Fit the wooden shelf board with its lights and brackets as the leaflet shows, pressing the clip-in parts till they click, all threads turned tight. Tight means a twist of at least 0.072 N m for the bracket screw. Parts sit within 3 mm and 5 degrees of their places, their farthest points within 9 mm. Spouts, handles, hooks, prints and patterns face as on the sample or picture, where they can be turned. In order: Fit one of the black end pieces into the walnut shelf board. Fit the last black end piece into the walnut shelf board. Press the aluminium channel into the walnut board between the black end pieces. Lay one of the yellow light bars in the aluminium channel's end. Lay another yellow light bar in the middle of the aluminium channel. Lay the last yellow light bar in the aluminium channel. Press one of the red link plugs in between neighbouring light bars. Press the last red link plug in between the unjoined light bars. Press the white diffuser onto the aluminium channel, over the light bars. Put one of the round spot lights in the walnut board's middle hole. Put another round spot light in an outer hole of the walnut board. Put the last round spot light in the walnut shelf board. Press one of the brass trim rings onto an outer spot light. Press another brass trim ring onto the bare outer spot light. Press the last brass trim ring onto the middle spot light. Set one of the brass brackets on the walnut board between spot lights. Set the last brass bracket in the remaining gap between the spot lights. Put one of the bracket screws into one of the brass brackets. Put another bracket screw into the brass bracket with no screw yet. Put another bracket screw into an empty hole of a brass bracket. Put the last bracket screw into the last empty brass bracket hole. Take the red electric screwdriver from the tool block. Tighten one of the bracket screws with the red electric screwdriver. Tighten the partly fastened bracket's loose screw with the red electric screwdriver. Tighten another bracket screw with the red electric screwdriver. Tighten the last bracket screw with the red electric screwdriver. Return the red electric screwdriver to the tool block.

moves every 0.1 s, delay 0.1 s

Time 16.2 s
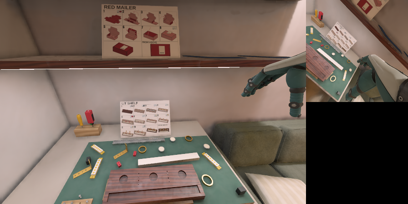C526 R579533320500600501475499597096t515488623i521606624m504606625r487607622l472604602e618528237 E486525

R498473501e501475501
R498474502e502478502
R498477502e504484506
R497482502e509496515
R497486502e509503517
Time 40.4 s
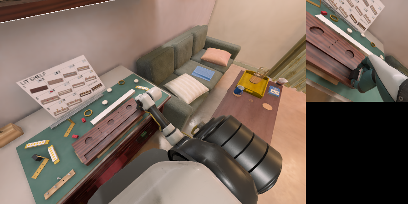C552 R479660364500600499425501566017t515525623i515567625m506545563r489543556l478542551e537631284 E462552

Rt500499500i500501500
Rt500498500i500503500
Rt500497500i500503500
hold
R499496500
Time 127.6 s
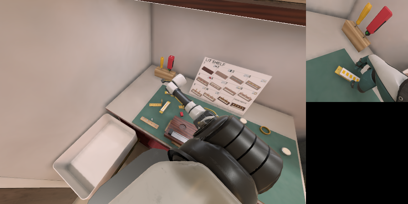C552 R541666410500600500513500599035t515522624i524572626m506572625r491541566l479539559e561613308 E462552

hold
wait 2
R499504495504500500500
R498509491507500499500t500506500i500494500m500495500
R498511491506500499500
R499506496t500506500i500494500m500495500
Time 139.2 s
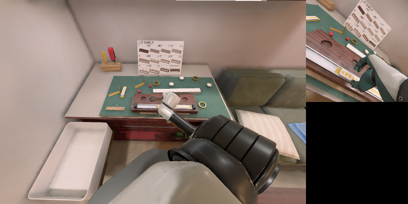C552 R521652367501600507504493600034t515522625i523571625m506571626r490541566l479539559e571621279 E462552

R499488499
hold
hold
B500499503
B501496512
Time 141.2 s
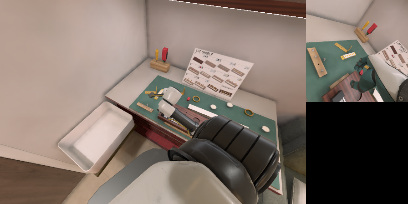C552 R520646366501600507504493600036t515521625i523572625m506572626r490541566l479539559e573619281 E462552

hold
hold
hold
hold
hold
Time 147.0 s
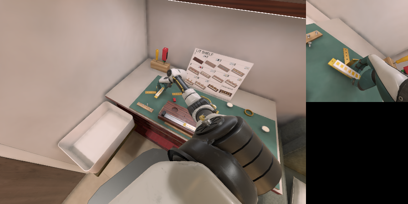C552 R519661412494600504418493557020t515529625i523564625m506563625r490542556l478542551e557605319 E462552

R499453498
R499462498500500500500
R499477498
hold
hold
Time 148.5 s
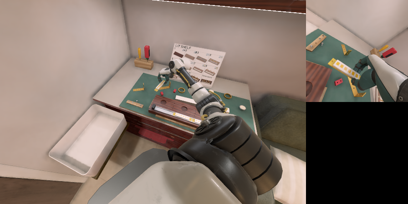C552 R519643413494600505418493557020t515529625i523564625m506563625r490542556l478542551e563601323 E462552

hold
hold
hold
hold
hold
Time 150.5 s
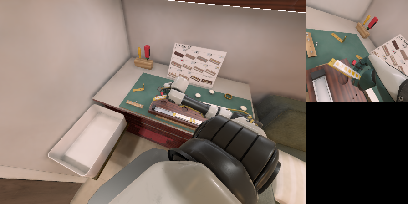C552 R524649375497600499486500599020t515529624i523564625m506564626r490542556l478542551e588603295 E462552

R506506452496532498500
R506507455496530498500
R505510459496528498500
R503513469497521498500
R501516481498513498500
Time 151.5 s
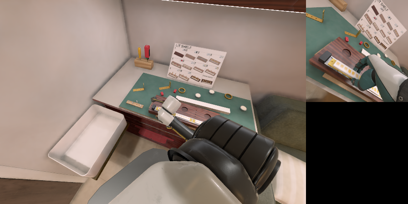C552 R528657353499600495537505593020t515529624i523564625m506564626r490542556l478542551e570623271 E462552

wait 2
R498499500
R497499501500501500500
hold
R498499500
hold
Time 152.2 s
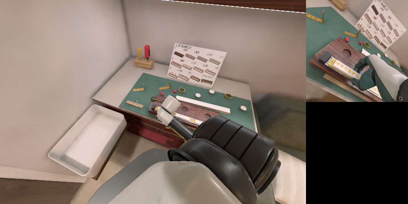C552 R528657353499600495538505593020t515529624i523564625m506564626r490542556l478542551e569624271 E462552

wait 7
R499500500500500501500
R499502500500500503500
R500504500500500504500t501512497i499494498
R500505501
R499504501500499500500
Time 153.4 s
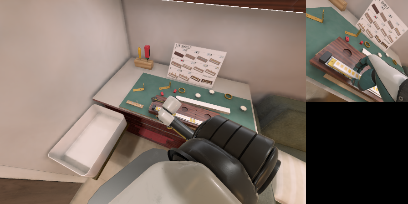C552 R528658353495600495537507593020t515529624i523564625m506564626r490542556l478542551e573622272 E462552

R499502502501499499500
R499500503502500498500
R498499501505500496500
R496500499506500495500
R495500499507500495500
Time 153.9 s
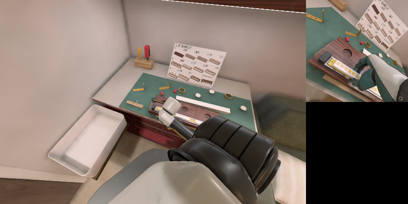C552 R528659354499600499537502593020t515529624i523563625m506563626r490542556l478542551e568625268 E462552

R495500499506500497500
R496500499504500499500
R498500499502500501500
hold
hold
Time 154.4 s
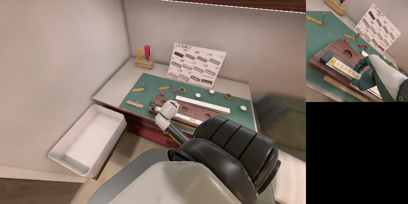C552 R527660354501600506537494593020t515529624i523563625m506563626r490542556l478542551e565626265 E462552

hold
Rt501506498i500497499m500497499
Rt501500500i500499500m500499500
Rt500498500i500502500m500502500
Rt500496500i500504500m500505500
Rt500496500i500505500m500505500
Ri500502500
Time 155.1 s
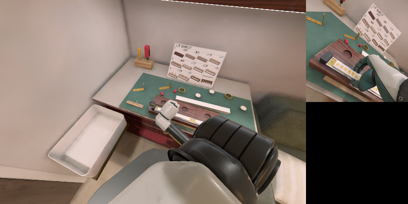C552 R527660354501600506537494593026t515525624i523566625m506566626r490542556l478542551e565626264 E462552

Rt500499500i500501500m500502500r500499502l500499502
Rr500499504
Ri500501500r500497505l501498505
Ri501501500r500499506l500499503
Rl501498505
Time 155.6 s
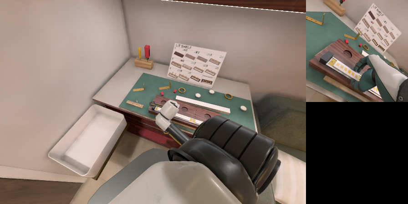C552 R527660354501600506537494593031t515524624i523569625m506569626r490540562l478540555e565626264 E462552

Rr500501503
Rr500500502
R499497500t501502500m500499500r500500502l500500502
R499487502500501500500l500500501
R498477508500504500500t500501500
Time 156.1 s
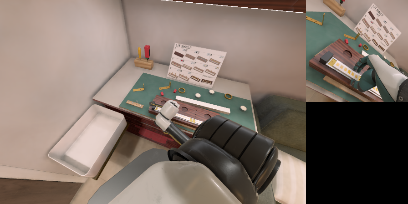C552 R527659354501600506537494593030t515524624i524569625m506569626r490540566l479539559e565626264 E462552

R495474526500514500500
R491480544499523500500
R489488555499529500500
R488494558499530500500
R489498557500530500500
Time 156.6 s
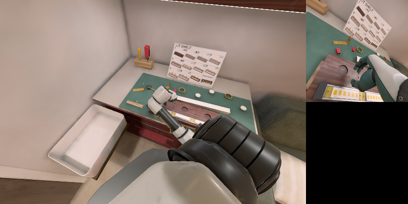C552 R525651371502600504563495577029t515525624i524569625m506568626r490540566l479539559e552628282 E462552

R490499556500530500500
R491499550500527499500
R493499545500524499500
R494502540500522499500
R495509533500518499500
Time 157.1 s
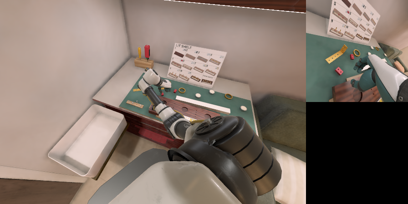C552 R521651396504600502591496542029t515525624i524569625m506568626r490540566l479539559e527619308 E462552

R495517526500515499500
R497520517501510500500
R499519507501505500500
R500514500
hold
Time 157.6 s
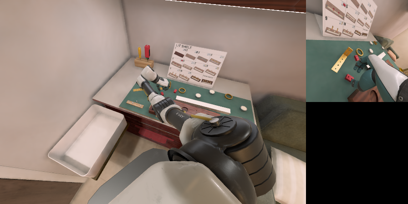C552 R519660405505600501597495524029t515525624i524569625m506568626r490540566l479539559e514606321 E462552

R500500499
hold
hold
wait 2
R501497498
R502497497
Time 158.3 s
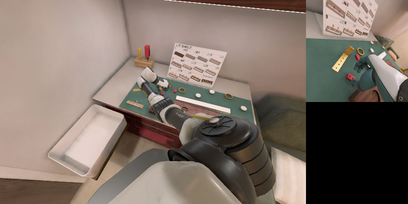C552 R519661406505600501597495524029t515525624i524569625m506568626r490540566l479539559e514606321 E462552

hold
hold
hold
R500505498
R501513497500501500500
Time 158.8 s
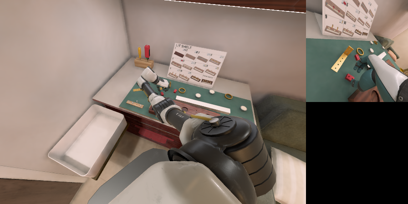C552 R520661405505600501597495524029t515525624i524569625m506568626r490540566l479539559e514606321 E462552

R501518497
R500517497t500505500i500496500m500494500
R500512498
R500507498t500505500i500496500m500494500
R500502499t500504500i500496500m500494500
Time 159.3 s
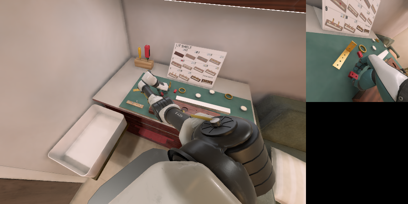C552 R520669405505600501597495523019t515530624i524565625m506563626r490540566l479539559e513605321 E462552

Rt500504500i500496500m500494500
Rt500499500i500496500m500499499
Rt500499500i500496500m500500499
R500499498t500503499i499500500m500497499
Rt501509498i499500500m500495499r500500499l500500499
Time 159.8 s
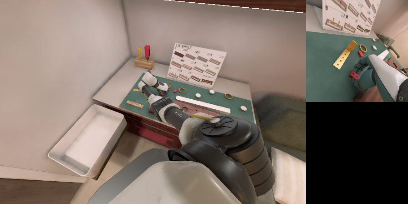C552 R520670405505600501597495523016t515529625i524561625m506560625r490540566l479539559e512605322 E462552

Rt501513497i499498499m500493498r500500497l501500497
Rt501514496i499495498
Rm499493497r500500497l501501497
Rr500500497l501500497
Rt500512497l500500498
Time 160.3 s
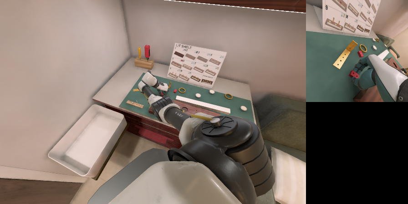C552 R520670405505600501597495523014t516532624i523561625m506560626r490540562l479540556e512605322 E462552

R500492499r500500497l500500498
R500480498
R501467496501498500500r500501497l500501498
R502459490500496500500
R504458484500493500500
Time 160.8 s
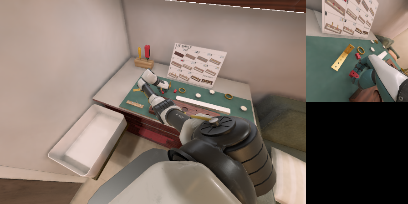C552 R520662404505600502597495525014t515532625i523561625m506559626r490541558l479540553e515607320 E462552

R507468475500489500500r499501498l500501499
R509480468500485500500
R511489461500481500500
R512493456500478500500t499512496r500502499l500501499
R514496450500476500500
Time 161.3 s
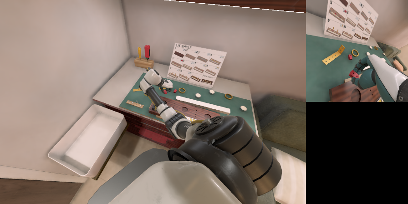C552 R525651389504600503587495550014t515532625i523561625m506559626r490542556l478541551e534622303 E462552

R514498446499474500500
R515498444500472500500
R515498443500472500500
R515499444500472500500
R513502450500475500500
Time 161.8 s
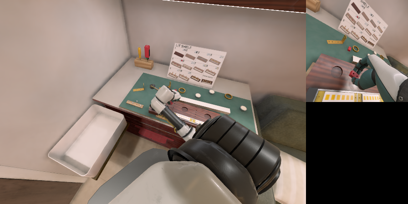C552 R532651363503600505556494582014t514532624i523561625m506560626r490543556l478542551e564625279 E462552

R511506457500478500500
R506511471499486500500
R502513485499493500500
R499509496
R498504499
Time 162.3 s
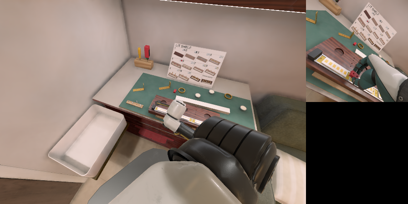C552 R535655351502600505537495593014t514532624i523561625m506560626r490543556l478542551e580617267 E462552

R498500500500500500500
R499499500
hold
hold
hold
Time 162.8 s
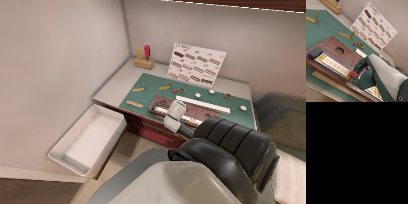C552 R535655351502600505537495593014t514532624i523561625m506560626r490543556l478542551e581617267 E462552

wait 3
R498499500
R497499501
R497500501
R497500501
hold
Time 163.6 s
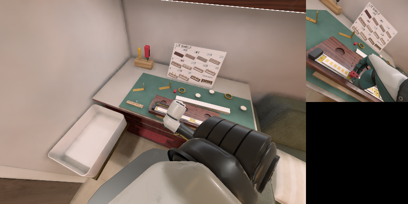C552 R535656351502600505537495593014t514532624i523561625m506560626r490543556l478542551e580618267 E462552

hold
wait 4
R499500500500497499500
R499502500500493498500
R500503500499492497500
R499504500499495498500
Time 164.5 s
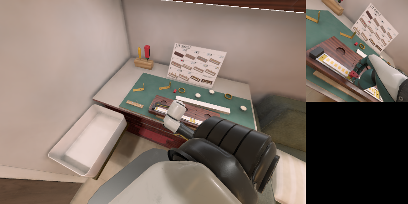C552 R535656351503600505533494594014t514532624i523561625m506560626r490543556l478542551e581617267 E462552

R499504500
R498505500
R498504500
hold
hold
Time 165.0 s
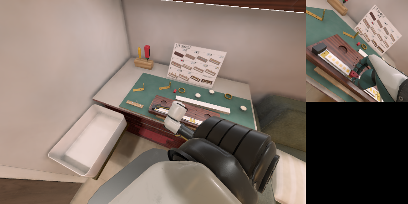C552 R535659351504600504529495596014t514532624i523561625m506560626r490543556l478542551e580618266 E462552

R499499500
hold
Rt500509498i500497499m500495498
Rt500503500i500499500m500498500
Rt500499500i500501500m500501500
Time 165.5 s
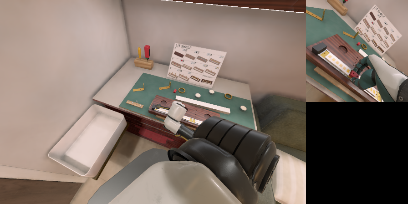C552 R535659351504600504529495596015t514531625i523561625m506560626r490543556l478542551e580617266 E462552

Rt500497500i500503500m500503500
Rt500496500i500504500m500504500
Rt500497500m500503500
Ri500501500m500504499r500499502l500499501
Rr500498506l501498505
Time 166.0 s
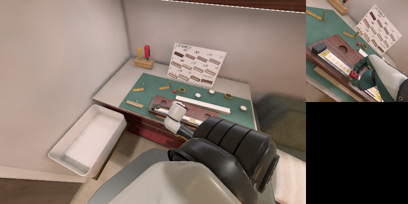C552 R535659351504600504529495596023t514527625i523565625m506564626r490543556l478542551e580617266 E462552

R498498500r500499504l500498504
R499492500498500502500t501500500r500497504l501498504
R499486499497500504500i500501500r500498504l501498503
R497487495497503503500l501499503
R494492490497506502500
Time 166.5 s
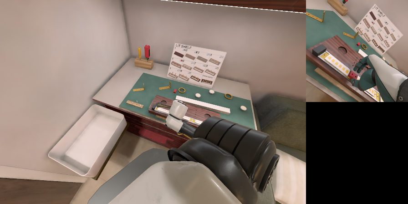C552 R535656351501600502529498596024t515527625i523566625m506567625r490540563l479538557e585614269 E462552

R492498488498507501500r500500502l500500501
R493500490499505500500l500500501
R495504494
R498505498r500501501l500501501
R499508499499500500500
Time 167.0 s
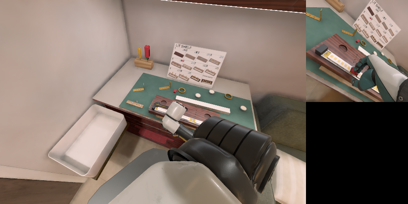C552 R533656347500600500537500593024t515527625i523566625m506567625r490540565l478538559e579619265 E462552

R500510498498500500500
R499514496497500500500i501501501m500500501
R499518495496500500500
R500518496
Ri501501502m501501502
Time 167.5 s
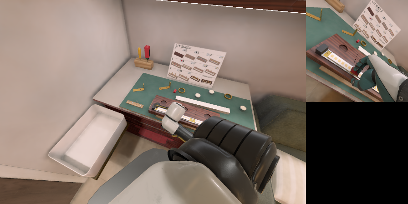C552 R533657348500600501537499593024t515527625i523565624m506566624r490540566l478539559e577620265 E462552

R500518496495501500500
Ri501502502
Ri501503502
Rm500503502
R500515496i501504502
R500509497496500501500
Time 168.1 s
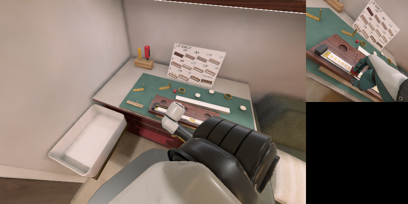C552 R533657348500600501537499593023t515527625i523564625m506565625r490540566l478539559e577620265 E462552

R500503498497500500500i501505502
R499497499499500500500m501503502
R499490500
R499481500i501504501
R499474499t500498500i500501499m499502499
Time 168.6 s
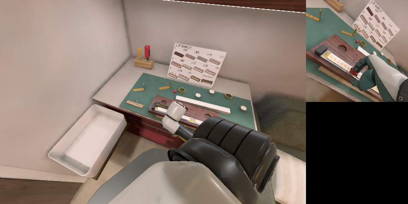C552 R533653347500600500537500593027t515527625i524569627m507568627r490540566l478539559e579618266 E462552

R498472499m499501499
R498477499i499499499m499500499
hold
R498496500
hold
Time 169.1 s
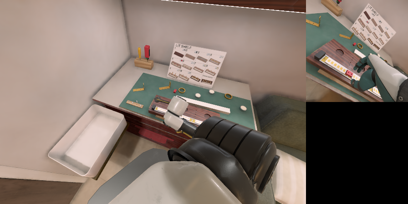C552 R533645346500600500537500593028t515525625i524568626m506569626r490540566l478539559e584614272 E462552

hold
B499498500
B497492500
B495484500
B492476499
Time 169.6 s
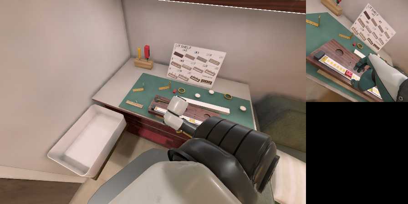C552 R534645347500600500537500593028t515525625i524568626m506569626r490540566l478539559e586614273 E462552

B490470499
B488465499
B488463499
B488464499
B489467499
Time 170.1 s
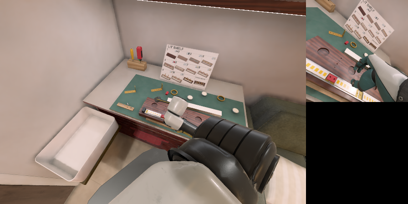C552 R533646347500600500537500593028t515525625i524568626m506569626r490540566l478539559e583614272 E462552

B490471499
B493478499
B495485500
hold
hold
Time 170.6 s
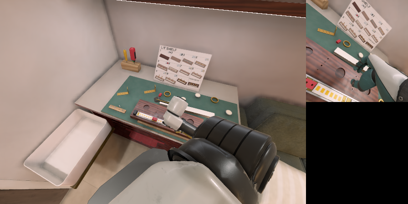C552 R532645346500600500537500593028t515525625i524568626m506569626r490540566l478539559e581615271 E462552

hold
hold
hold
hold
hold
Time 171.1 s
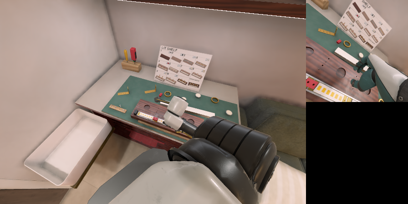C552 R533645347500600500537500593028t515525625i524568626m506569626r490540566l478539559e584614272 E462552

hold
hold
R495500507500494500500
R493502517500487500500
R490505529500479500500
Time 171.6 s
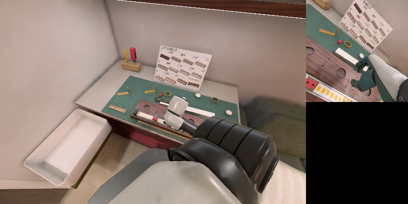C552 R532646349500600500530500595028t515525625i524568626m506568626r490540566l478539559e587611276 E462552

R488506535501474501500
R486507538501471501500
R485506539501470501500
R484506539501470501500
R484506540501470501500
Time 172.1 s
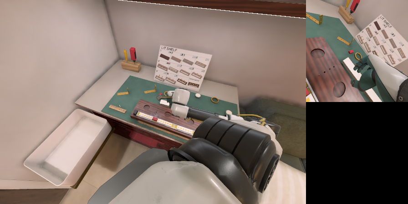C552 R527649367499600500485500599028t515525625i524568626m506568626r490540566l478539559e595594293 E462552

R485506540501471501500
R486506540502471501500
R487506540502470501500
R487506540502470501500
R486506540502470501500
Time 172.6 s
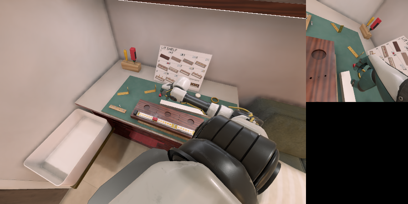C552 R521653386497600501440498580028t515525625i524568626m506568626r490540566l478539559e585601302 E462552

R486506538502471501500
R487509535503473501500
R488511529503477500500
R492514518502484500500
R495513509501491500500
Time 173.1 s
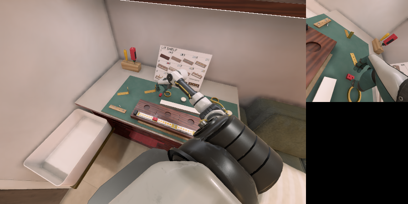C552 R516658401496600502415495552028t515525625i524568626m506568626r490540566l478539559e567606312 E462552

R499509502
hold
hold
hold
hold
